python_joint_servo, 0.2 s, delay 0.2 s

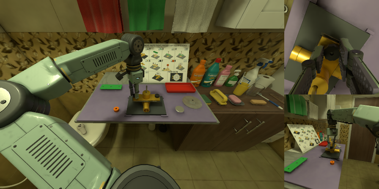R joints -72 116 71 109 59 97 -164, 635 72 104, 0 0 -100, 86 51 0, 25. Torso joints 604. Base. Camera 241 6 438, 76 6 -65, 7 -100 0
arm.servo_j([-1.259, 2.024, 1.244, 1.900, 1.031, 1.701, -2.855])
arm.gripper.move(0.025)
torso.move(0.604)
base.move(0.000, 0.000, 0.000)

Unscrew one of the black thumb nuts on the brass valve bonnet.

arm.servo_j([-1.249, 1.997, 1.225, 1.898, 1.048, 1.729, -2.700])
arm.gripper.move(0.035)
